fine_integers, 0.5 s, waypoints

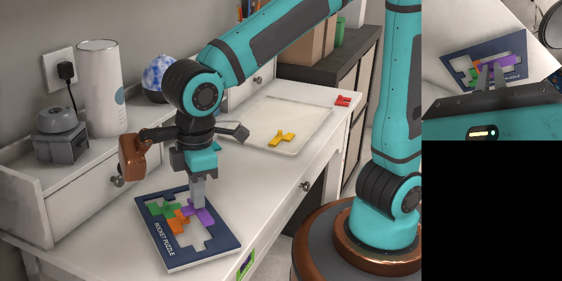R 368 495 75, 0 -1 -100, -73 68 -1, 11. Camera 18 1093 558, 42 -78 -46, -89 -46 -1
36786,49543,7495,12537,-28719,167,1133

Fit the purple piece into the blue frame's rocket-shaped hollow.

36833,49727,6428,12523,-28750,112,38
